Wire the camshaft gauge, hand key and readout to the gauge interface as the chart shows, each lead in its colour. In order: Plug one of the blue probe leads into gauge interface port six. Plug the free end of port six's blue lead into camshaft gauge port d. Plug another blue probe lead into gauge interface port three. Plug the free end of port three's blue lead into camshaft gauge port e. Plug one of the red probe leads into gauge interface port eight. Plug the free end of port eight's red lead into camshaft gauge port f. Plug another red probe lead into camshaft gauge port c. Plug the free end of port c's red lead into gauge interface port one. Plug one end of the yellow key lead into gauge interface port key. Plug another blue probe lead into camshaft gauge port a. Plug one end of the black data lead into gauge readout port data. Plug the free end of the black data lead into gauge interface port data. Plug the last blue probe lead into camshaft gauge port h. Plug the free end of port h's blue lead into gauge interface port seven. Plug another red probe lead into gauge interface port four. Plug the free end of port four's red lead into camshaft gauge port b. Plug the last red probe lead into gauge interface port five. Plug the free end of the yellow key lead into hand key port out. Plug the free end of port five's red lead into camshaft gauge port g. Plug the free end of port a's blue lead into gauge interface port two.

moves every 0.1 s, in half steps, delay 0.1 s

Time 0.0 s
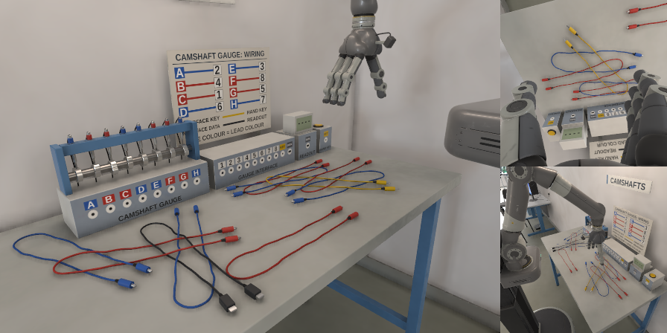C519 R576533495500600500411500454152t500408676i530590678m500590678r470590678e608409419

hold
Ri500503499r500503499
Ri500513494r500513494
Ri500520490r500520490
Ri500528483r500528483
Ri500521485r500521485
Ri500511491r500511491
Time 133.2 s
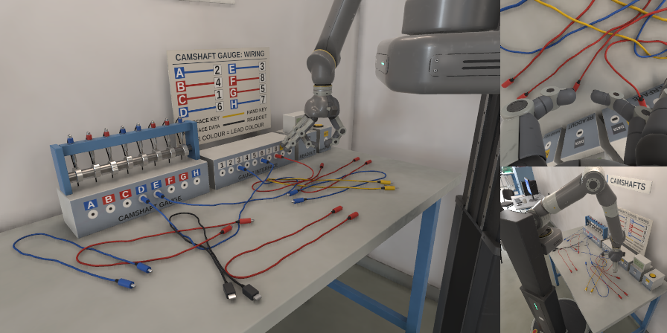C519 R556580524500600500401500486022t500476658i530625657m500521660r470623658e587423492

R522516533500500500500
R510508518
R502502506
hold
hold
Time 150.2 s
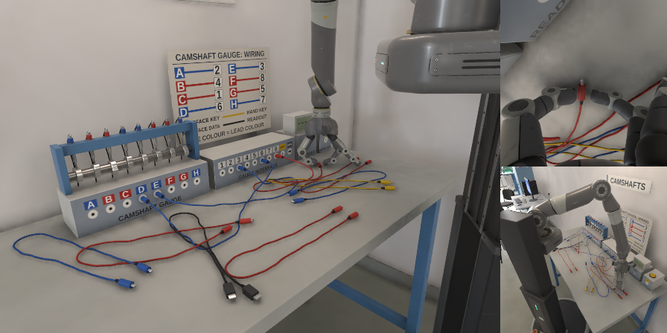C519 R558600536501600500600499500020t500477658i530623659m500520660r470623658e554441495

R500500500
Ri500503498
Rt500504500m500496500
Rt500505500i500501498m500495500
R500502500m500495500
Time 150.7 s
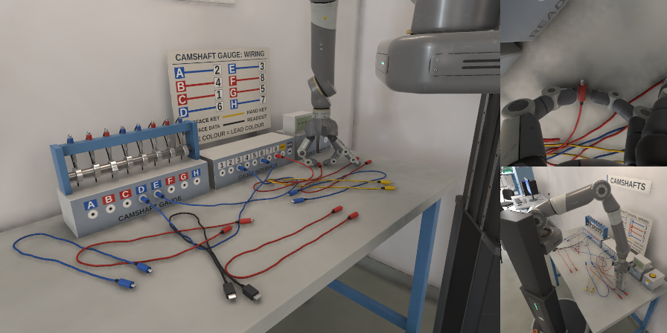C519 R558600536501600500600499499019t500478658i530624657m500520660r470623658e554441495

Rt500504500m500495500
Rt500503500m500495500
Rt500503500m500495500
Rt500501499i500500501m500497498r500501499
Rt500502498i500499502m500495497r500499501
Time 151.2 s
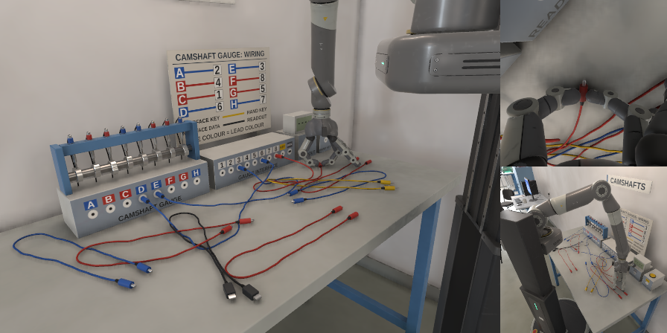C519 R558600536501600500600499499007t500483658i530625656m500513661r470623658e554441495

R500500500t500503498i500497503m500494497r500498502
R500498500i500494505r500498502
R500494500r500498502
R500490500t500504498i500493505m500494497r500498502
R500482500i500493505r500498502
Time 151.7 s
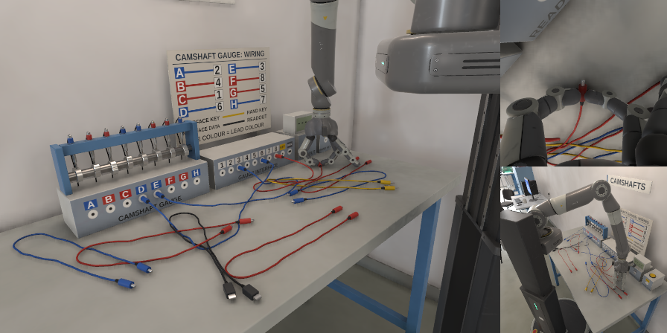C519 R558600536501600500600499499005t500483658i530621660m500511660r470621661e554441495

R500474500t500505498i500494505m500493497r500497502
R500470500i500496504m500492496
R499470498t500506497i500495503m500491495r500498502
R499480498i500497502m500490495r500495504
R500490500
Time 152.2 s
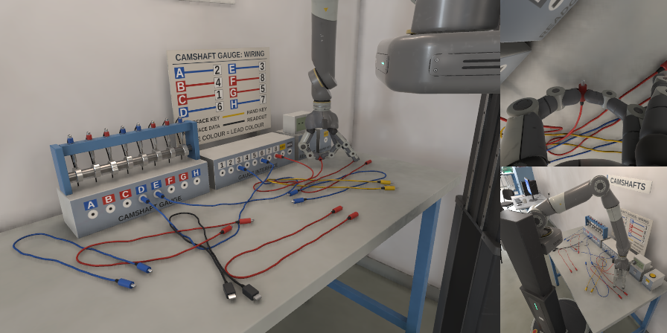C519 R558593536501600500600499499004t500484658i530613667m500511660r470617663e554435493

Rt500507496i500497502m500488494r500497502
hold
Rt500509496i500496503m500487493r500498501
R508496493t500509495i500496502m500486492r500496503
R525490479m500486491r500495503
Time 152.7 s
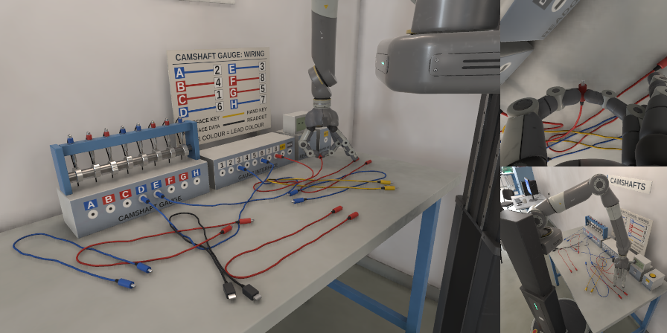C519 R558592535501600500600499499004t500484658i530608670m500511660r470612667e553434492

R538496481
R546512497t500510494i500496502m500484490r500497502
R537528510t500511494i500495503r500495503
R518534511i500495503m500483489
R505530502
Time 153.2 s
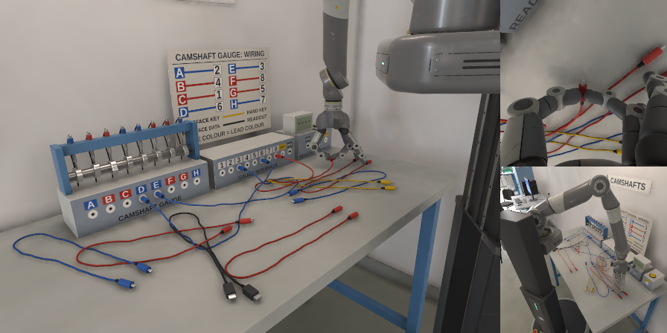C519 R568595534501600500600499499004t500484658i530601673m500511660r470605672e560434494

R499522498t500512493i500496502m500481488r500497502
R499514498i500496502r500496502
hold
hold
R500506500
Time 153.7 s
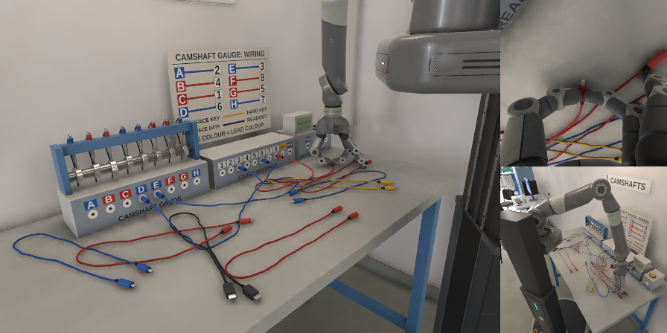C519 R568599534502600500600498499004t500484658i530600674m500511660r470602673e559439496

Rt500513493i500495502m500480488r500496502
Rt500511493i500498501m500483489r500498501
R500504500t500504496i500506497m500493494r500506497
R500502500t500495499i500520488m500505498r500516489
R500500500t500492501i500515491m500510500r500515490
R500494500t500492501i500516488m500511501r500514489
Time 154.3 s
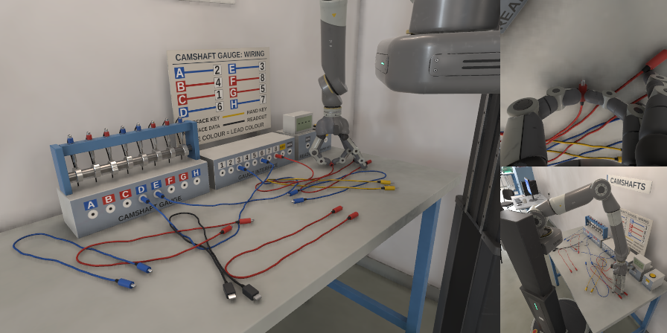C519 R568599534502600500600498500005t500484657i530607670m500512659r470608670e559439496

R500486500t500495500i500510491m500507501r500511491
R501474497i500508493m500502500
R503458497t500500499
R509438489
R519418476e523424467
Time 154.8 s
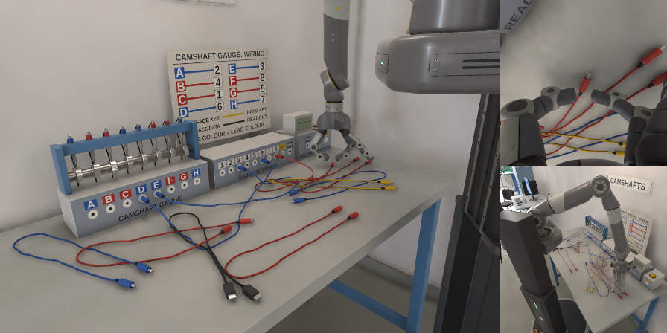C519 R568593534501600500600499499022t500477657i530624657m500521660r470624657e561434494

R524424473500482500500t500500501e533428467
R520448478498450501500e532450476
R510472486498428501500e532472489
R504486494497422499500e532484495
R503490497497422499500e529490499
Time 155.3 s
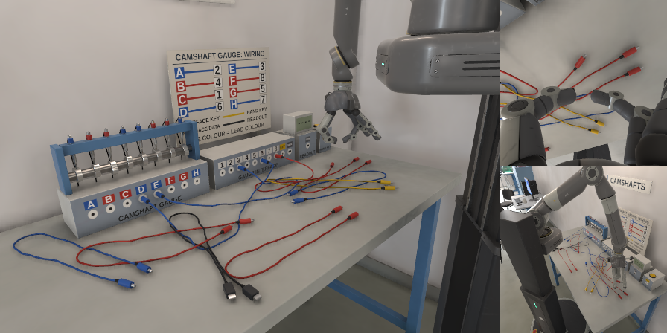C519 R573577528500600501595500532022t500477658i530625657m500521660r470625657e569418487

R501490497498424501500
R501492496500424500500
R503494497500424500500
R501492497498422501500
R501492497498422501500
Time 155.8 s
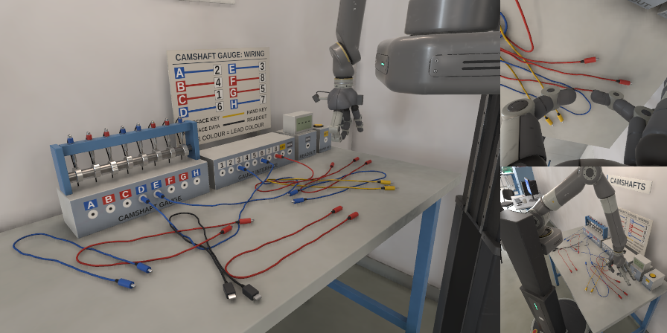C519 R573575527501600500548499588022t500477658i530625657m500521660r470625657e577415487

R501492497500424500500
R501492497500424500500
R501492497500424500500
R501494497500424500500
R501492497500424500500
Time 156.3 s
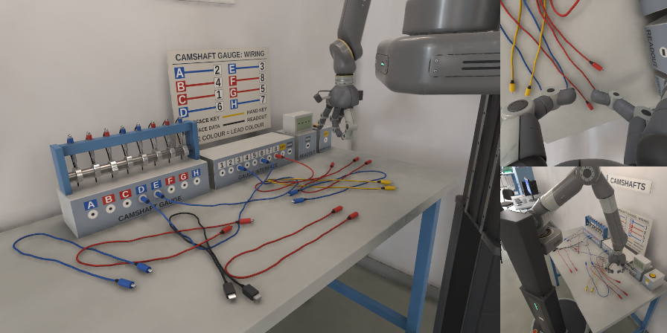C519 R574572527500600500475500597022t500477658i530625657m500521660r470625657e584414486

R501492497498424501500
R499492498498422501500
R499492498500422500500
R499492498500424500500e535500497
R499492498500424500500e537502498
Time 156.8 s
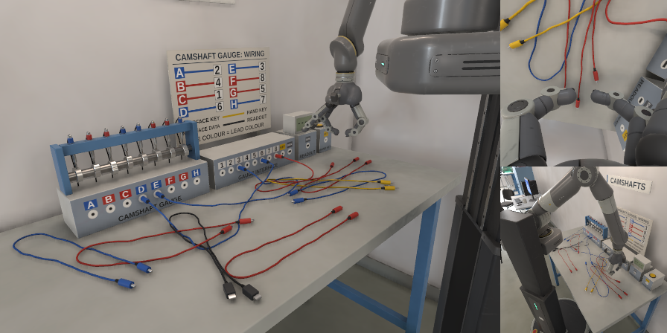C519 R574570526500600500415500553022t500477658i530625657m500521660r470625657e593413485

R500490500500424500500e533502497
R499490498500424500500e530502494
R492498501500428500500e523508500
R482512508500436500500e511520513
R474534517499454498500e495538527
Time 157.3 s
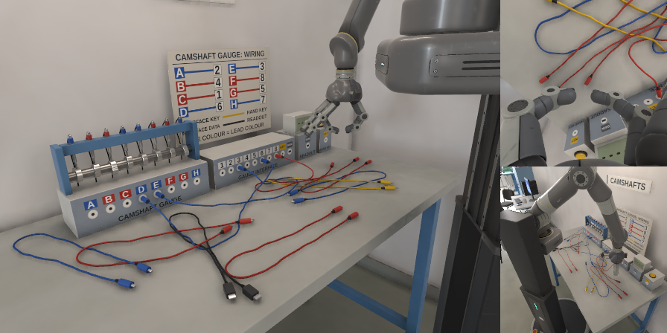C519 R573568526500600500401500483022t500477658i530625657m500521660r470625657e602414484

R470562523499480498500e480556541
R472568522e474558541
R481556517e476546529
R489534510e484528516
Re494510506
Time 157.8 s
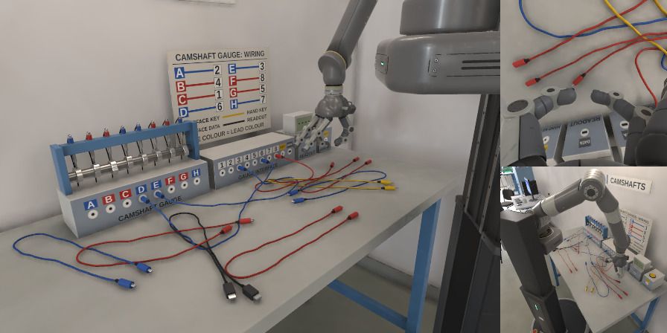C519 R566582531501600499407501463022t500477658i530625657m500521660r470625657e598427494

hold
R501500497
hold
R501514497501510502500
R501536491501530502500
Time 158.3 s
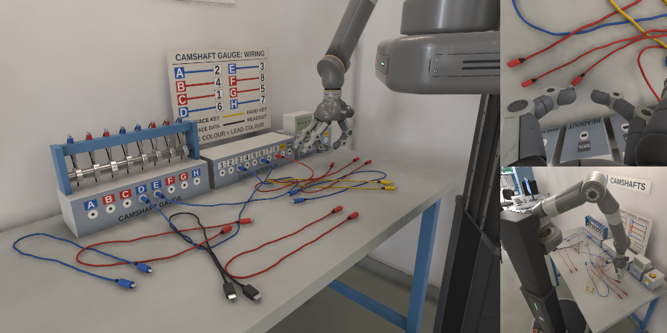C519 R566584532501600500407501463022t500477658i530625657m500521660r470625657e597429494

R502550489500542500500
R501550491500542500500
R500542494500530500500
R501532496502516499500
R501524497502506499500
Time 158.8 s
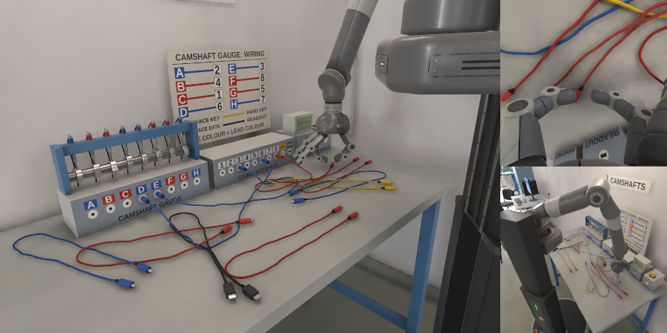C519 R566596529500600500400500494022t500477658i530625657m500521660r470625657e591436498

R500518500
R500512500500500500500
Ri500499501
hold
hold
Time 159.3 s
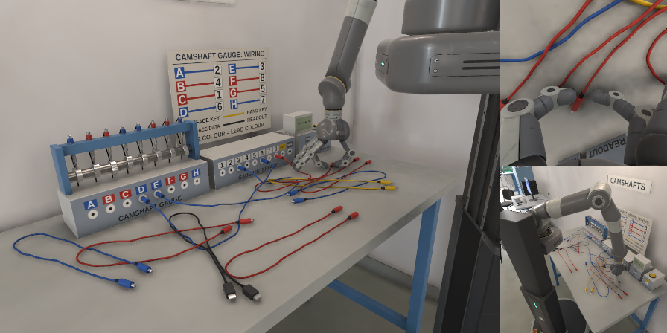C519 R566600529500600500400500497022t500477658i530626656m500521660r470625657e589439500

Rt500505500m500495500
R500502500
Rt500505500m500495500
R501500502t500504500m500495500
Rt500503500m500495500
R500500500t500504500m500495500
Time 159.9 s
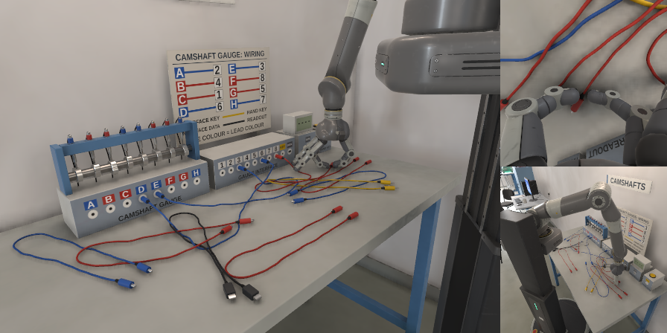C519 R566600529500600500400500497011t500482658i530626656m500515660r470625657e589439500

Rt500504499m500495500
Rt500504499m500495500
Rt500504500m500495500
R501496497t500504500m500495500
R499492498t500501499m500498499
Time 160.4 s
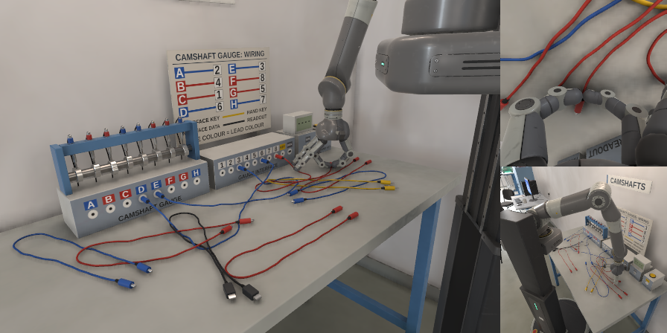C519 R566600529500600500400500497000t500486658i530626656m500509660r470625657e589439500

R500486500t500503497i500495504m500494496r500496503
R500478500t500506496i500493506m500491494r500493506
R500472500i500493506m500490494r500493506
R500470500i500492506r500492506
R500472500i500492506r500492506
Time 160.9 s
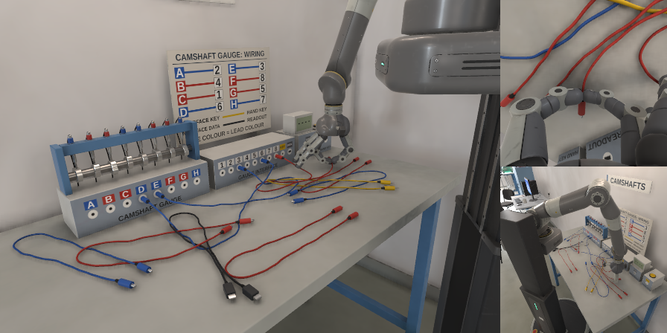C519 R566595529500600500400500497000t500487658i530619662m500508660r470619662e590435498

R500484500i500492506r500492506
Rt500506496i500492505m500489494r500492505
Ri500492505r500492505
Ri500492505r500492505
R499502498t500507496i500492505r500492505
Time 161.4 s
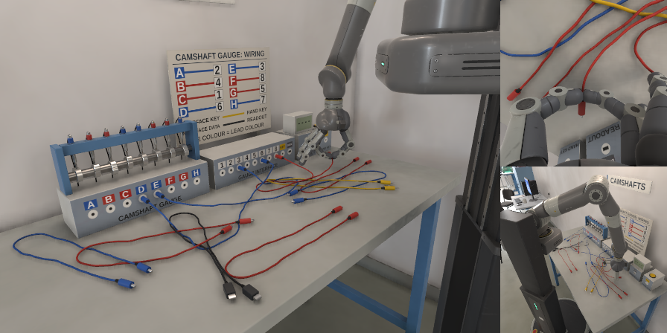C519 R566592529500600500400500497000t500487658i530607670m500507660r470607670e591432497

R499516498i500493504r500492504
R500530500i500496502m500488493r500495502
R501536502r500497501
R503532501i500499500r500497501
R502520499t500508496i500498500
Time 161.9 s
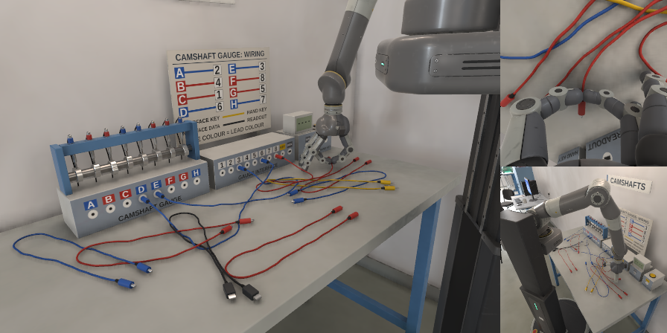C519 R566597529500600500400500497000t500487658i530598675m500507661r470597675e589437499

Ri500497501
Ri500495502
Rt500508495m500487492
R499508498
R499506498t500503497i500503499m500493495r500504498
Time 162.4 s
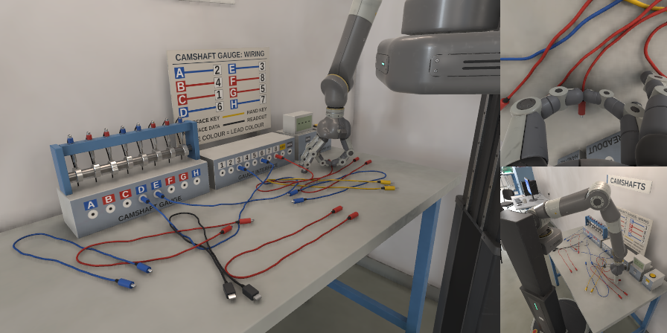C519 R566599529497600501400497497000t500488658i530599674m500507661r470598675e592439499

Rt500495500i500512494m500505498r500512494
R499504498t500490501i500517490m500512499r500516491
R497500499t500489501i500520486m500514500r500521485
R498490501t500492500i500515488m500510501r500517487
R501482502t500497499i500510492
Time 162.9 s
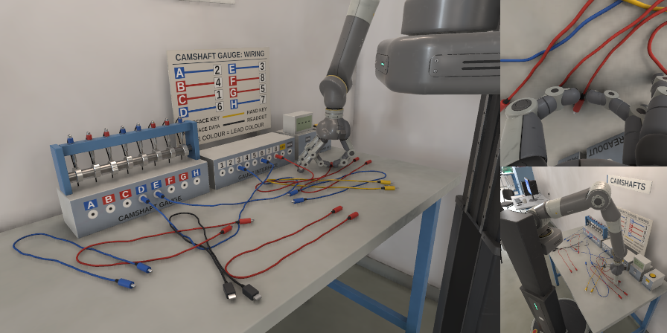C519 R566599529499600500400499497009t500482659i530612667m500514659r470611668e590439499

R502468499t500499499i500503497m500501500
R499454498i500503497r500501499
R500438500
R501434504i500501499
R499460515
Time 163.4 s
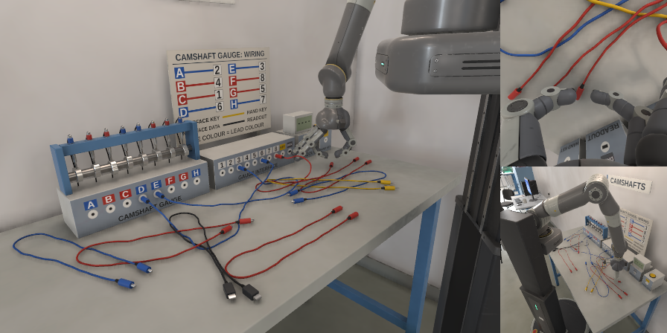C519 R566591529500600501400500497021t500477658i530624657m500521660r470625657e591430495

R500490523
R498506518
hold
hold
R502498499
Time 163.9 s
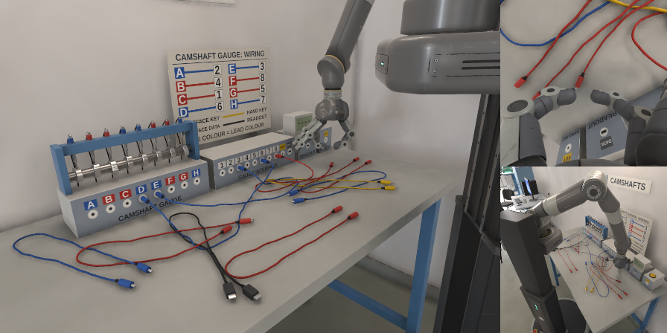C519 R566584533500600500400500497021t500477658i530625657m500521660r470625657e593428494

R502504499t500499500m500501500
R500526494500492500500
R498548488500486500500
R497554486500486500500
R499546490500486500500
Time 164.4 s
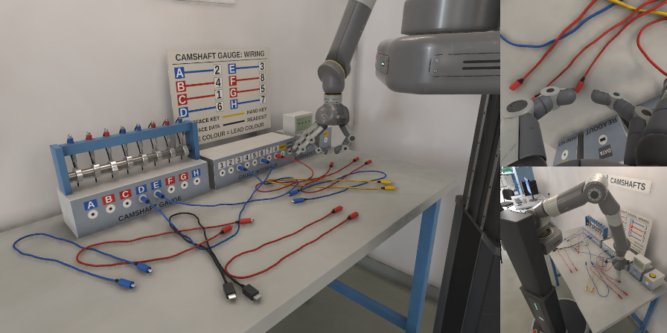C519 R566590531500600500400500491022t500476658i530625657m500522660r470625657e592432496

R502536493
R501528496500496500500
R499520498
R499514498
R500506500
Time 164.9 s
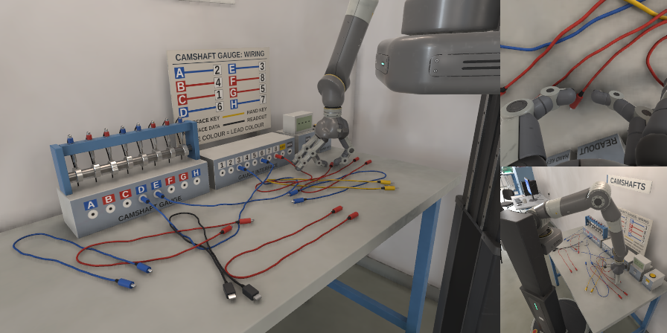C519 R566599530500600499401500484023t500476658i530625657m500522660r470625657e590439499

hold
hold
R500502500t500505500m500496500
Rm500495500
Rt500505500m500495500
R501500502t500504500m500495500
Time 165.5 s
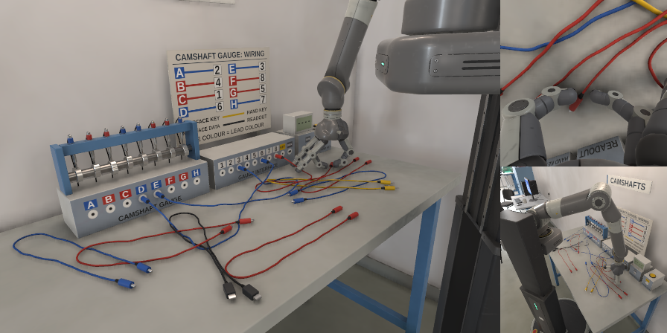C519 R566600530500600500401500484017t500479658i530625657m500519660r470625657e590440500

R500500500m500495500
Rt500503500m500495500
Rt500504500m500495500
Rt500504500m500495500
R500498500t500504500m500495500
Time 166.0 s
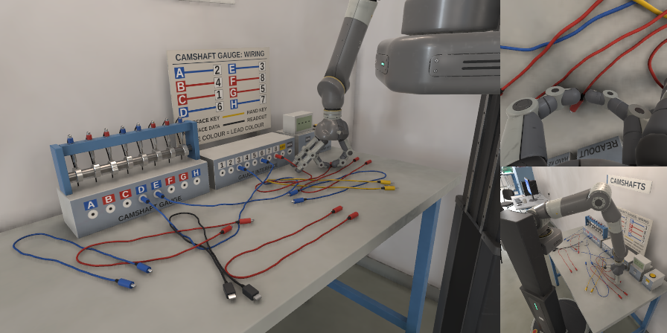C519 R566600530500600500401500485007t500483658i530625657m500513660r470625657e590440500

R500496500t500504500m500495500
R500492500t500501500m500495500
R500486500m500497499
R500478500t500503498i500498502m500495497r500498502
R500470500t500506497i500493506m500493495r500493506
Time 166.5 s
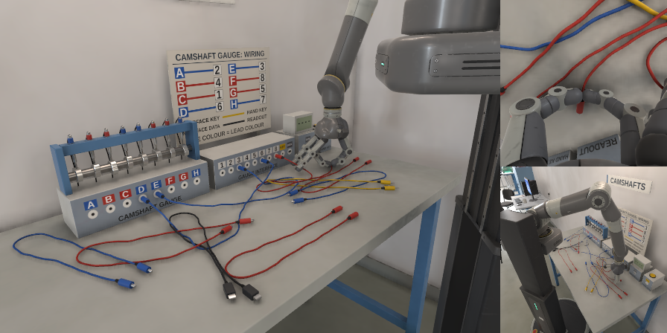C519 R566599530500600500401500484000t500486659i530625657m500507661r470625657e590439499

R499470498t500507496i500493506m500491494r500493506
R499474498i500492506r500492506
R500484500i500492506r500492506
Ri500492506m500490494r500492506
R500500500i500492505r500492505
